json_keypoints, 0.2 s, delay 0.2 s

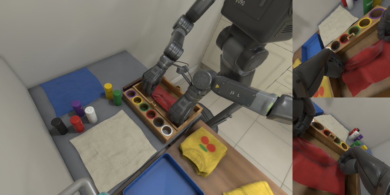R 460 47 33, 12 5 -99, 91 39 13, 0, tips 18 47 121, 21 60 126, 4 51 124, -13 50 122, -27 51 109. L 393 208 34, -19 -11 -98, -91 -36 22, 0, tips 17 -46 121, 18 -59 126, 4 -53 123, -13 -51 122, -27 -53 109. Base. Camera 675 500 608, -25 -57 -78, -95 30 8
{"right": {"points": [445.6, 41.2, 152.3, 451.0, 43.3, 32.1, 469.2, 51.1, 34.7], "thumb": [18.1, 47.2, 121.3], "index": [20.9, 60.3, 126.1], "middle": [3.8, 51.4, 124.2], "ring": [-12.5, 50.3, 121.7], "little": [-27.3, 51.4, 109.4]}, "left": {"points": [415.5, 222.1, 151.2, 383.9, 204.8, 36.3, 402.0, 212.0, 31.9], "thumb": [17.4, -46.2, 121.1], "index": [17.6, -59.3, 125.8], "middle": [4.2, -52.9, 123.1], "ring": [-12.9, -51.2, 121.9], "little": [-26.9, -52.7, 109.4]}, "base": [0.0, 0.0, 0.000]}

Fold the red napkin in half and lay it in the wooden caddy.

{"right": {"points": [446.1, 40.6, 150.0, 451.8, 42.9, 29.7, 470.1, 50.6, 32.4], "thumb": [19.6, 70.4, 108.4], "index": [19.6, 39.0, 117.3], "middle": [4.4, 45.6, 120.9], "ring": [-12.5, 50.7, 121.7], "little": [-27.2, 51.4, 109.4]}, "left": {"points": [416.4, 221.7, 149.3, 385.9, 204.4, 34.1, 404.0, 211.6, 30.0], "thumb": [19.2, -67.9, 109.1], "index": [19.9, -39.3, 117.7], "middle": [4.5, -48.4, 120.8], "ring": [-12.9, -51.1, 121.9], "little": [-27.0, -53.3, 109.4]}}
